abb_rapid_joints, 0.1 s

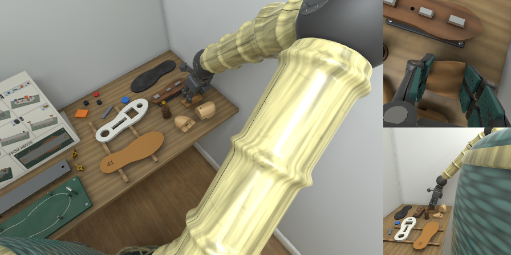R joints 132 27 21 105 -44 -22 -15, 793 -188 45, 26 28 -92, 72 -70 -1, 51. Torso joints 604. Base. Camera 179 -310 755, 53 13 -84, 12 -99 -7
MoveAbsJ [131.8,27.4,21.5,105.3,-44.0,-22.2,-14.9], vmax, fine, tool0;
g_MoveTo 50.6;
Set_torso [604.2];
Set_base [0.0,0.0,0.0];

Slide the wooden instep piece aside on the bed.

MoveAbsJ [131.5,27.5,21.3,105.3,-44.0,-21.8,-14.7], vmax, fine, tool0;
g_MoveTo 69.8;
Set_base [-0.2,0.0,0.0];
